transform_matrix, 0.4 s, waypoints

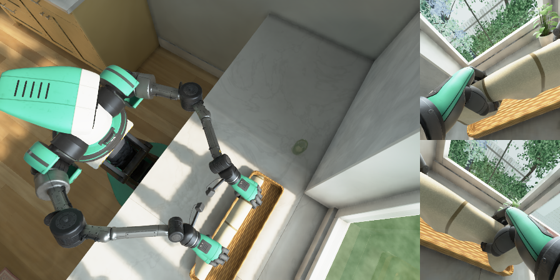R 739 -103 1037, 25 10 -96, 97 -4 25, 43, tips 15 16 124, 21 74 125, 4 74 125, -12 75 122, -28 74 110. L 744 98 1040, 26 -10 -96, -96 -2 -26, 40, tips 15 -18 124, 21 -74 125, 4 -72 126, -13 -67 122, -27 -68 109. Base. Camera 715 -87 2082, -21 29 -93, 83 55 -2
right matrix: 0.011 0.968 0.251 0.739 0.994 -0.037 0.099 -0.103 0.105 0.248 -0.963 1.037; gripper: 0.043; thumb: 0.015 0.016 0.124; index: 0.021 0.074 0.125; middle: 0.004 0.074 0.125; ring: -0.012 0.075 0.122; little: -0.028 0.074 0.110
left matrix: -0.006 -0.965 0.263 0.744 -0.994 -0.023 -0.105 0.098 0.107 -0.262 -0.959 1.040; gripper: 0.040; thumb: 0.015 -0.018 0.124; index: 0.021 -0.074 0.125; middle: 0.004 -0.072 0.126; ring: -0.013 -0.067 0.122; little: -0.027 -0.068 0.109
base: 0.000 0.000 0.000

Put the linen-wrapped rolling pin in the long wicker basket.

right matrix: 0.021 0.947 0.321 0.791 0.994 -0.054 0.092 -0.105 0.105 0.317 -0.943 0.996; gripper: 0.027; thumb: 0.017 0.043 0.118; index: 0.020 0.058 0.122; middle: 0.004 0.066 0.123; ring: -0.013 0.071 0.122; little: -0.028 0.073 0.109
left matrix: -0.005 -0.942 0.335 0.796 -0.994 -0.031 -0.102 0.100 0.106 -0.334 -0.937 1.000; gripper: 0.024; thumb: 0.016 -0.036 0.121; index: 0.021 -0.062 0.123; middle: 0.005 -0.066 0.124; ring: -0.013 -0.066 0.122; little: -0.027 -0.067 0.109
